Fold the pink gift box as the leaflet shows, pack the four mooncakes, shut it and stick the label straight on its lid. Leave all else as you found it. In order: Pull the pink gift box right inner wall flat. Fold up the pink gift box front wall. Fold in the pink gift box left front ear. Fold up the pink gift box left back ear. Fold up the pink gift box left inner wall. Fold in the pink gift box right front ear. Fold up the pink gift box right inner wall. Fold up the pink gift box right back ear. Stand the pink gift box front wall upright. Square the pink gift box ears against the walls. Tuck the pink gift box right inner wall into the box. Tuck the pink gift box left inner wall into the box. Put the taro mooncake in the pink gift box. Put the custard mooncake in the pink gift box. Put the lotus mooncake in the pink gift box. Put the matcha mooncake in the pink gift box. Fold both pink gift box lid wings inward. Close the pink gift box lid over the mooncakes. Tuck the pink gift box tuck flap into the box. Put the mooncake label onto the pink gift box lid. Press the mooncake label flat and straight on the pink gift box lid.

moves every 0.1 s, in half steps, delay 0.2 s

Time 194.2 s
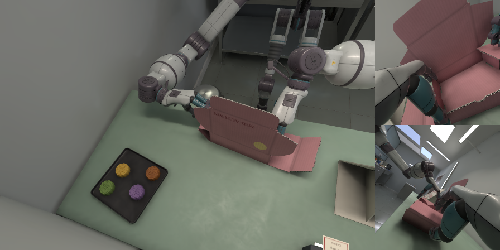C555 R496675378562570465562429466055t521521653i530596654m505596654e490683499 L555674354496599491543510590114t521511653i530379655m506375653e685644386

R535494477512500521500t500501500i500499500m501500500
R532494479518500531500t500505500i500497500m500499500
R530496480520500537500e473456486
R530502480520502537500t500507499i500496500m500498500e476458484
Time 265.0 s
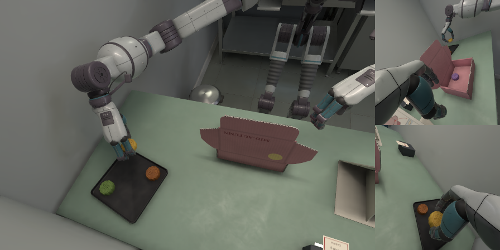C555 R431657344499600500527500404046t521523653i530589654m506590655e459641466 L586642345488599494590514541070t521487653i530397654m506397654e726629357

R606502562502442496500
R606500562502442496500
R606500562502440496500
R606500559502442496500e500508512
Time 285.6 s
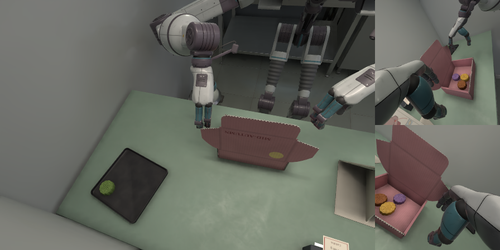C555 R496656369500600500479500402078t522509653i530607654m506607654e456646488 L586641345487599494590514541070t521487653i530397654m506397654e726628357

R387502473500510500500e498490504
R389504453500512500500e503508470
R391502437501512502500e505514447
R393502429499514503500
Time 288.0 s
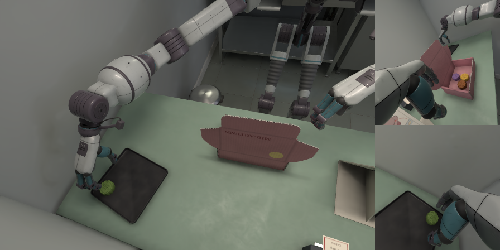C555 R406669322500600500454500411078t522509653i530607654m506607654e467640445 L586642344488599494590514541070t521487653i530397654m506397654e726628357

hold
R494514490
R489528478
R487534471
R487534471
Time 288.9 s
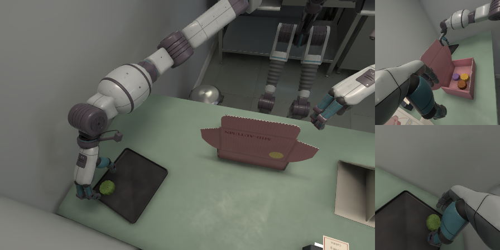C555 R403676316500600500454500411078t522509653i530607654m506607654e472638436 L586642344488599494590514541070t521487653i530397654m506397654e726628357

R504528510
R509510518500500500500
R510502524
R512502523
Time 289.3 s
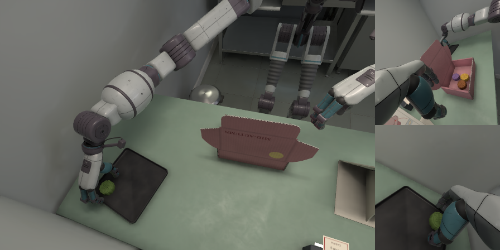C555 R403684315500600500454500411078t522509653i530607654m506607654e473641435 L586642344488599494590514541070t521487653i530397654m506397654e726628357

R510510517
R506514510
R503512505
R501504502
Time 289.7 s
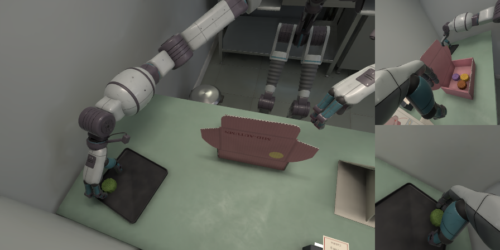C555 R405685320499600500454500411078t522509653i530607654m506607654e470646442 L586641345488599494590514541070t521487653i530397654m506397654e726628357

hold
Rt500502500i500498500m500498500
Rt500506500i500494500m500495500
hold
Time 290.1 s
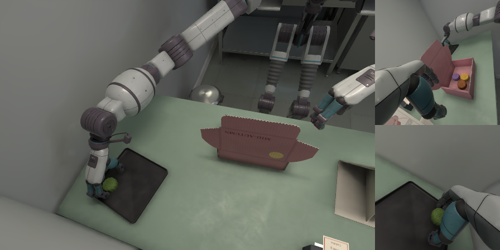C555 R405686321500600500454500411078t522509653i530607654m506607654e470647443 L586642344488599494590514541070t521487653i530397654m506397654e726628357

Rt500505500i500495500m500495500
Rt500504500i500495500m500495500
Rt500504500i500495500m500495500
Rt500504500i500495500m500495500
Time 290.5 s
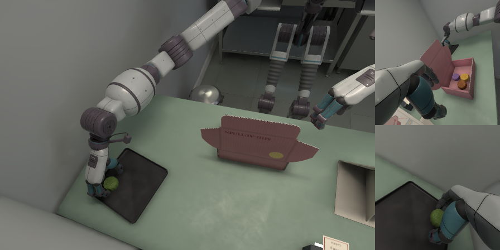C555 R405686321500600500454500411066t522515653i530600654m506601654e470647443 L586642344488599494590514541070t521487653i530397654m506397654e726628357

Rt500504500i500495500m500495500
Rt500504500i500495500m500495500
Rt500504500i500495500m500495500
Rt500504500i500495500m500495500
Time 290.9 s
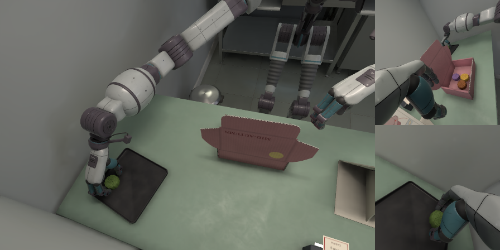C555 R405686321500600500454500411054t522520653i530594654m506595654e470647443 L586642344488599494590514541070t521487653i530397654m506397654e726628357

Rt499504500i500496500m500495500
Rt500501500i500499500m499500500
Rt500505499i500498499m500500499
Rt501509499i500496499m500499499
Rt501509499i500495499m500497499
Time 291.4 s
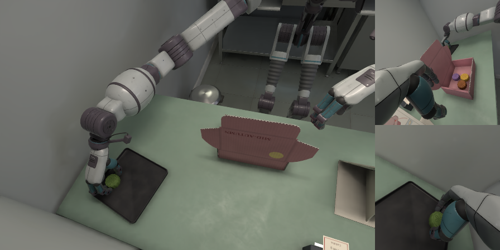C555 R405686321500600500454500411049t522522653i530590655m506591655e470647443 L586642344488599494590514541070t521487653i530397654m506397654e726628357

Rt500509499i500494500m500496500
R500500500t500509499
Ri500494499m500496499
hold
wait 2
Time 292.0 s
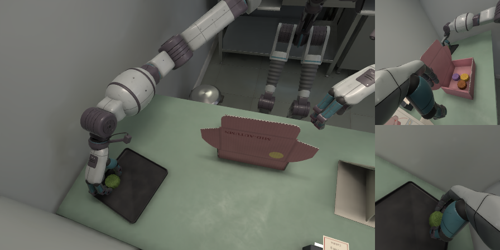C555 R405686321500600500454500411046t522523653i530589655m506591655e470647443 L586642344488599494590514541070t521487653i530397654m506397654e726628357

hold
R499500503
hold
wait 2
R493456485
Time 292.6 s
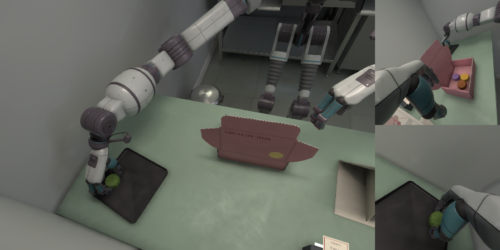C555 R405686321500600500454500411046t522523653i530589654m506591654e470647444 L586642344488599494590514541070t521487653i530397654m506397654e726628357

R491412473
R508388483e494446483
R536400509e479472522
R555414537
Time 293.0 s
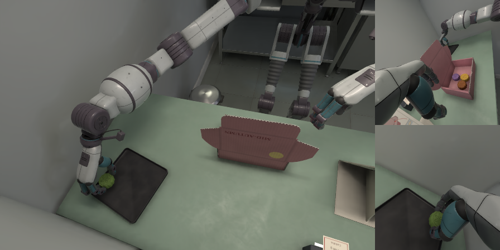C555 R404675318500600500454500411046t522523653i530589654m506591654e470641439 L586641344488599494590514541070t521487653i530397654m506397654e726628357

R571426555
R585452566500496500500
R594470569501492497500
R600488572501488497500
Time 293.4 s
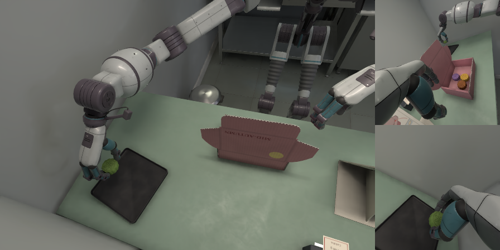C555 R417658326499600500454499411046t522523653i530589654m506591654e465640449 L586641345488599494590514541070t521487653i530397654m506397654e726628357

R601496574502488496500e476514592
R602500576502488496500e479506588
R602500576502488496500
R604500575502486496500
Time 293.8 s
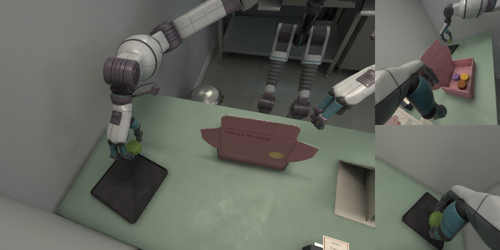C555 R437656341498600499461499408046t522523653i530589654m506591654e459644469 L586642344487599494590514541070t521487653i530397654m506397654e726629357

R604500575502486496500
R604500575501488497500
R604500575501488497500
R604498570502488496500e493478561
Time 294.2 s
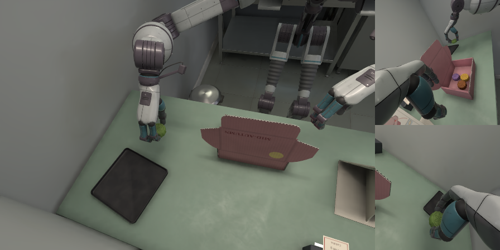C555 R459656356499600499469499405046t522523653i530589654m506591654e456644486 L586642344487599494590514541070t521487653i530397654m506397654e726629357

R607500561502488496500
R610500538
R616502514503494498500
R621500487
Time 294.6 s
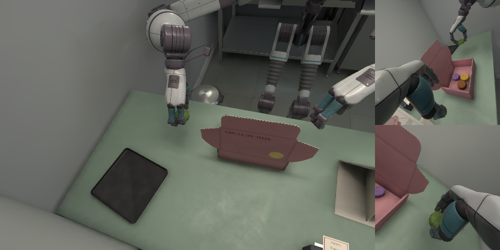C555 R480656370499600499476499403046t522523653i530589654m506591654e454641498 L586641345488599494590514541070t521487653i530397654m506397654e726628357

R622502470
R626510461e525546391
R624516457e533544389
R607536456e536546405
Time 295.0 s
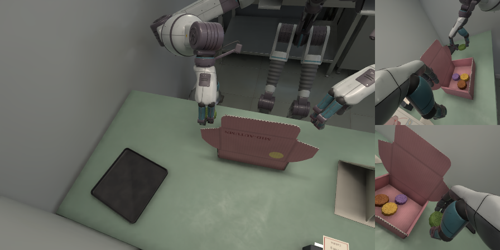C555 R505656367500600500478500402046t522523653i530589654m506591654e457647487 L586642344488599494590514541070t521487653i530397654m506397654e726628357

R581550460
R545540475
R515514491
hold
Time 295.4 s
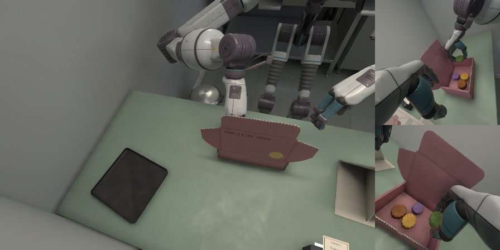C555 R525664358500600501478501402046t522523653i530589654m506591654e464657467 L586642344488599494590514541070t521487653i530397654m506397654e726628357

hold
R501500502
hold
hold
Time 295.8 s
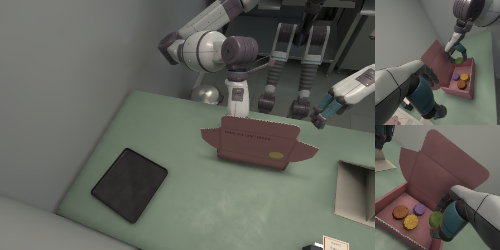C555 R525665358500600501478500402046t522523653i530589654m506591654e465658465 L586641345488599494590514541070t521487653i530397654m506397654e726628357

R500500500
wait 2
R501520497
R500542496500498500500
R498554497500496500500
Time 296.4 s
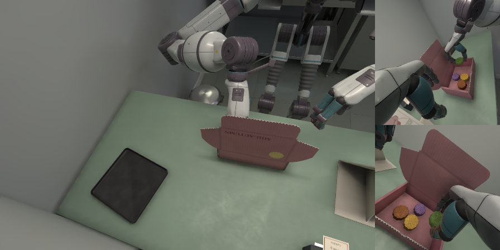C555 R526665358500600500478500402046t522523653i530589654m506591654e465658465 L586642344488599494590514541070t521487653i530397654m506397654e726628357

R496550498
R499550498
R499550498
R500552500
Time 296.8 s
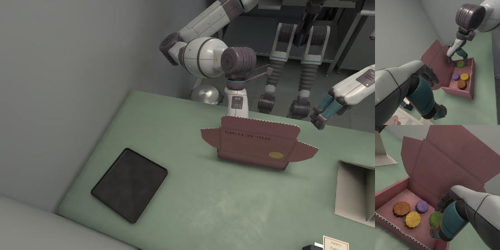C555 R525674357500600501480501402046t522523653i530589654m506591654e466662469 L586642344488599494590514541070t521487653i530397654m506397654e726628357

R500548500t501507499i499496499m501497499
R500532500t500502500i500499500m500499500
Rt500499500i500501500m500501500
hold
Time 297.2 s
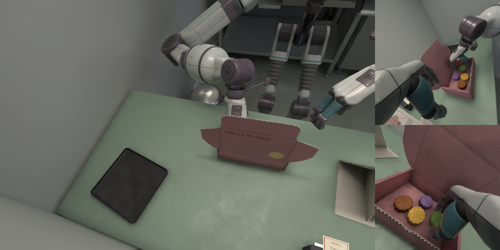C555 R525685357500600501480501402046t522523653i530589654m506591654e467666472 L586642344488599494590514541070t521487653i530397654m506397654e726628357

Rt500499500i500501500m500501500
Ri500501500m500501500
Rt500497500i500503500m500503500
Rt500494500i500508500m500507500
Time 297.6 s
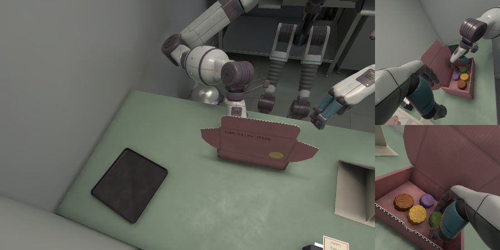C555 R525686357500600500480500402050t522521653i530590655m506592654e467666473 L586642344488599494590514541070t521487653i530397654m506397654e726628357

Ri500508500m500507500
Rt500497500i500506500
hold
Rm500502500
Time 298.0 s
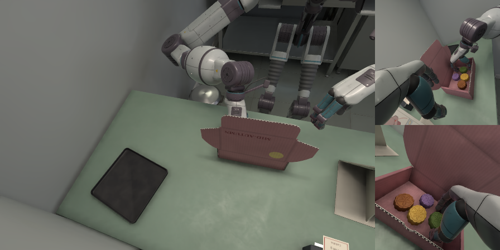C555 R525686357500600500480500402061t521516653i530598655m506598655e467666473 L586642344488599494590514541070t521487653i530397654m506397654e726628357

R500494500
R500456500e489480490
R500416500e488464472
R499392498
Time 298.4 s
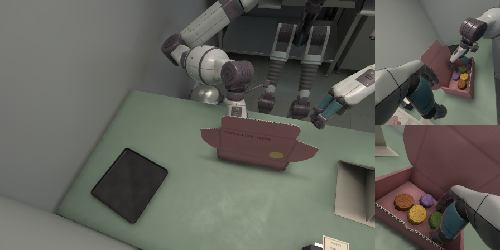C555 R525685357500600500480500402065t521515653i530600655m506600655e467666473 L586642344488599494590514541070t521487653i530397654m506397654e726628357

R499394503t500499500i500502500m500502500
R485406521t500497500i500503500m500502500
R469422542499494498500m500502500
R454440547496474498500
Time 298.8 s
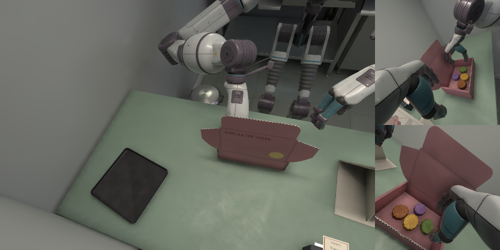C555 R525666357500600500480500402066t521515653i530601655m506601655e465659466 L586641344488599494590514541070t521487653i530397654m506397654e726628357

R442456540496452498500
R433470532496438498500
R427476526495432496500
R426478521492432495500
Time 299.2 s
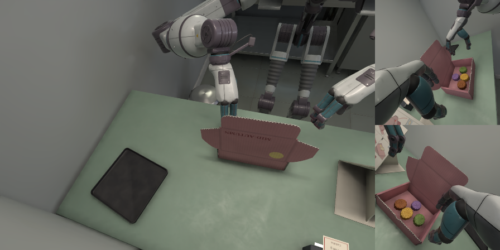C555 R515652366500600498503498400070t521513653i530603655m506603654e459650478 L586641345487599494590514541070t521487653i530397654m506397654e726628357

R430480519491432494500
R433484520492432495500
R436486518495438496500
R459492509498460497500
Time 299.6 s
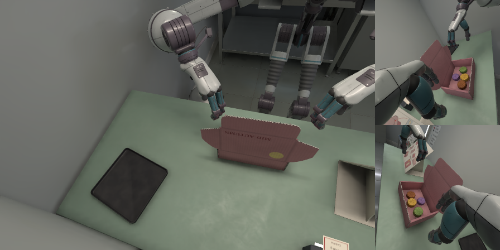C555 R501648371504600493550492414070t521513653i530603655m506603654e455645492 L586641344487599494590514541070t521487653i530397654m506397654e726628357

hold
hold
R501502502500500500500
hold
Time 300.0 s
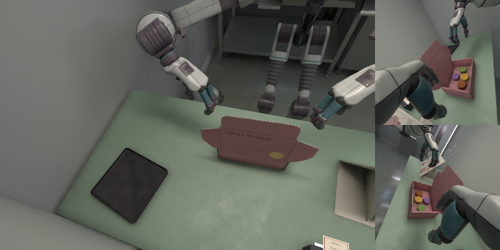C555 R494646372507599492569489428070t521513653i530603655m506603654e455645492 L586642344488599494590514541070t521487653i530397654m506397654e726628357

hold
hold
hold
R499500498
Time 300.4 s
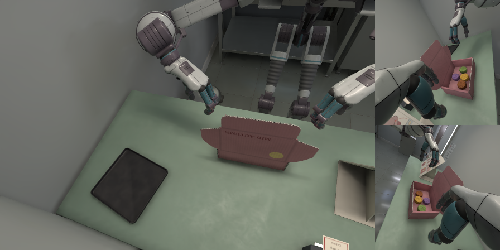C555 R494646373507599492569489428070t521513653i530603655m506603654e455645492 L586642344488599494590514541070t521487653i530397654m506397654e726628357

hold
hold
hold
R508502479493476504500t500497500i500503500m500503500 L484504489493524500500t500502500i500498500m500498500
R516504457488450507500 L469508477487548498500t500503500i500497500m500497500
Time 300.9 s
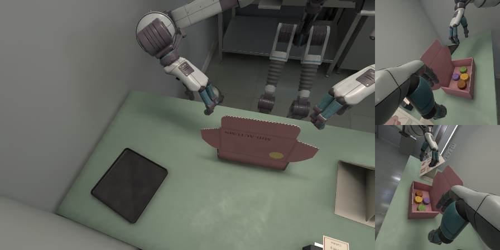C555 R494646373507599492569489428070t521513653i530603655m506603654e456645492 L586642344488599494590514541070t521487653i530397654m506397654e726628357

R518506442486438511500 L463514466485558498500
R516506441486438511500i500501500 L464514464485558498500
R514506447483438510500 L469512468485558498500
R513504452483440510500e526502409 L472510473483558499500
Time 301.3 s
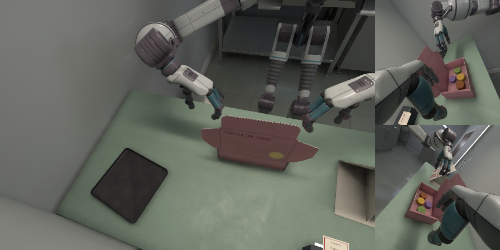C555 R496647364505599485589489456076t521510653i530606655m506606654e458650479 L580643340487599489599514509075t521490653i530394654m506394654e722630355

R509506453483440510500e527494413 L474512473482558497500
R505508450484440512500e526486416 L477516470484558496500
R501512448486440511500e516464427 L479518466484558496500
R499510452486444511500e505442443 L481518465485558498500
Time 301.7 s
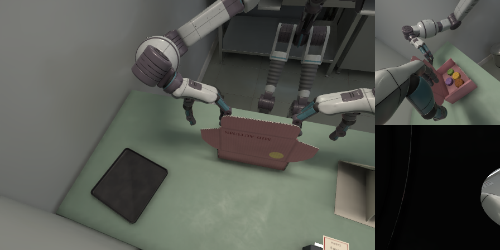C555 R499648353507597475600493500076t521510653i530606655m506606654e464651460 L574646334483597483593511466075t521490653i530394654m506394654e712633351

R497504472490464506500e499452468 L485514464483558499500
R501500490t500501500i500499500m500499500 L486512469484554496500t500499500i500501500m500501500
R512500497502502503500t500503500i500498500 L479508485491534494500
R524498493507504503500t500501500i500499500 L469504500500510493500
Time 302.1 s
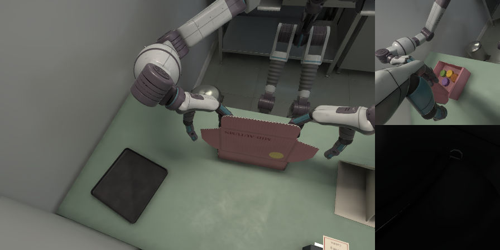C555 R499650345511595471595499533076t521510653i530606655m506606654e466643448 L571649326476595481571504430075t521490653i530394654m506394654e701635348

R531498490509504504500t500503500i500498500m500499500 L468500505505496492500
R533500489509506504500t500500499i500501500 L468498505505494492500
R533500489508506502500t500499500i500501500 L469498507505494492500
R530500491507506500500t500499500i500501500 L470500509505494492500e470486493
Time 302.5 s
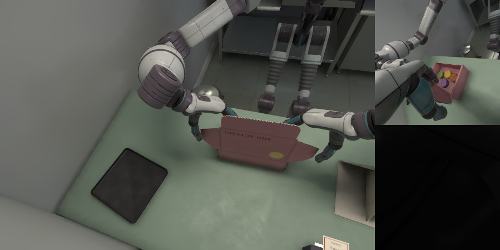C555 R503649343508596475595500530072t522512653i530604655m506605654e468642445 L565650326479596483565501424074t521489653i530395654m506395654e691634346

R517500494 L482500504
R505500497501500502500
hold
R501498502500500500500
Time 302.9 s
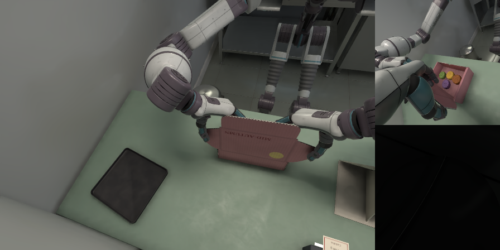C555 R508650342506597479596500527074t521511653i530605655m506605655e469642441 L560650327484598485567500426074t521489653i530395654m506395654e684632344

hold
L498502501
L497502502
hold
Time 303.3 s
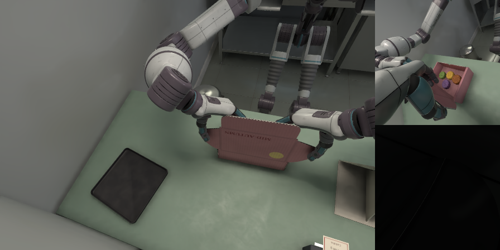C555 R508649342506598479596500527073t521511653i530605655m506605655e470642441 L560650327483597485567500426074t521489653i530395654m506395654e685632344

hold
hold
R499498503497514499500t500503500i500497500m500497500 L500500504498484501500t500496500i500504500m500503500
R500498504497528499500t500506500m500498500 L500500507497470502500i500503500m500501500
R501500509497530499500t500501500i500499500e480504540 L502498511498468504500t501487500i500508500m500503500
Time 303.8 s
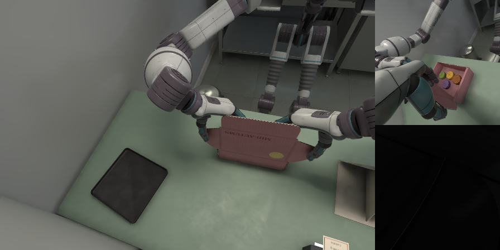C555 R508649342506597479596500527073t521511653i530605655m506605655e469642441 L560650327483597485567500426074t521489653i530395654m506395654e684632344

R504500510497526499500i500497500m500497500 L504498510499474503500t501480498i499512499m500506499
R502500508497524499500t501507500i500495500 L504500510499476503500t502479497i499513499m500507499
R502500508497524499500t501517499i500489499m500494499 L501500509498476501500t502484497i500511499m500509499
R502500508497526499500t502527496i500485498m500492498 L501500509498474501500t501493499i500505500m499509500e523490503
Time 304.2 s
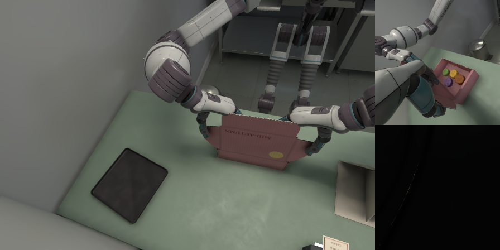C555 R508649343502597476600500508069t521513653i530602655m506603655e466643448 L560650328486597481581500441056t521477653i530404654m506397654e690632345

R505500509497528499500t502524496i500488498m500491498 L500498512498474501500t501497500
R506500510497528499500t503518497i500490499m500489499 L498498513498472501500t501501501i500497501m499504500
R509498511498528501500t502508499i500496500 L498500513498470501500t501504501i500495501
R510500508498530501500t502501500i500500501m499493500 L496500512498470501500t502507501i500494501m500500501
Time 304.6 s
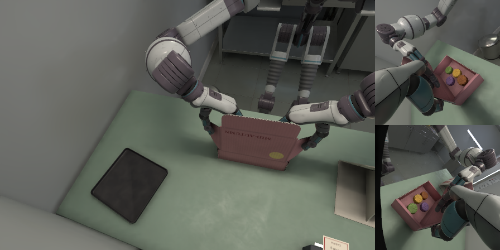C555 R509649345498597475600500490040t520532651i530587653m507597653e464644454 L560650330489597477590500456040t520470652i529414653m506405654e694631346

R511498507498532501500t502500501i500501501m499495500 L496500512500468500500t502502501i500499501m500501501
R513498506499534498500t502498501i500502501m499497500 L493500511500468500500i501500500m499500500
R513498506499534498500t502495502i500503501m499500501 L493500511501466502500t503492499i500504499m499501499
R512500504501534497500t502496501m499498501 L490500511501466502500t504483497i500509498m500504499e496488498
